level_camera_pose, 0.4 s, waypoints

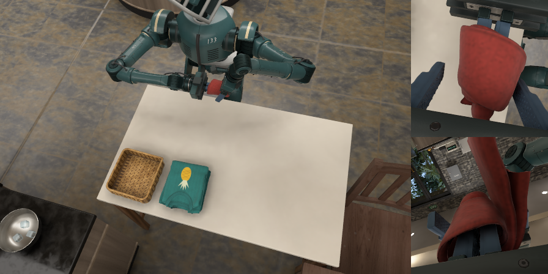R -26 1095 797, 96 -7 -28, 27 -11 96, 4. L -23 1105 795, -40 91 11, 28 0 96, 84. Base. Camera 1407, -7 88 46, 100 8 0
R494774449596493472527489596004 L494776449460591511528500596084 B500500500

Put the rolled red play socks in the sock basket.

R494774449596493472527488596002 L494776449460591511528500596078
